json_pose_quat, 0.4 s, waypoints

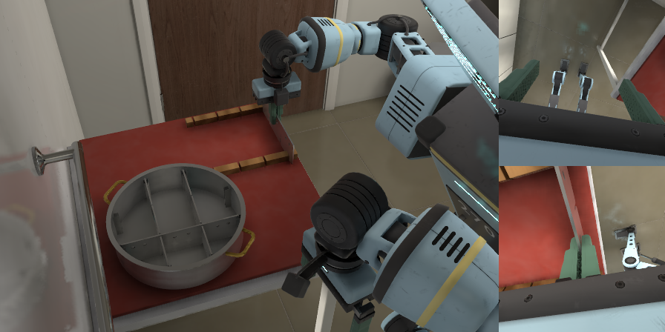R 227 -603 860, 0 1 -100, -98 17 0, 3. L 498 14 1084, 0 0 -100, 0 -100 0, 110. Base. Camera 804 339 1805, -33 -62 -71, -88 47 0
{"right": {"position": [0.227, -0.603, 0.860], "rotation": [0.003, -0.642, 0.766, 0.002], "gripper": 0.003}, "left": {"position": [0.498, 0.014, 1.084], "rotation": [0.000, -1.000, 0.000, 0.000], "gripper": 0.110}, "base": [0.000, 0.000, 0.000]}

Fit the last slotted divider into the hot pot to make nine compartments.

{"right": {"position": [0.245, -0.595, 0.941], "rotation": [-0.001, -0.701, 0.713, -0.001], "gripper": 0.000}}
